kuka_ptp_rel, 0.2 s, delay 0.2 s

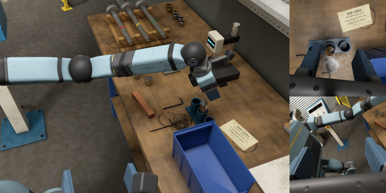R joints 39 40 1 126 -57 76 -3, 418 -251 415, -2 99 -13, 95 -2 -31, 94. L joints 72 5 -46 54 -141 84 19, 854 84 181, 45 -11 -89, -24 -97 0, 60. Torso joints 314. Camera 418 -479 816, 23 67 -70, 94 -34 -1

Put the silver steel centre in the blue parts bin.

L: PTP_REL {A1 -0.05, A2 0.01, A3 -0.01, A4 -0.01, A5 -0.01, A6 -0.04, A7 0.00}
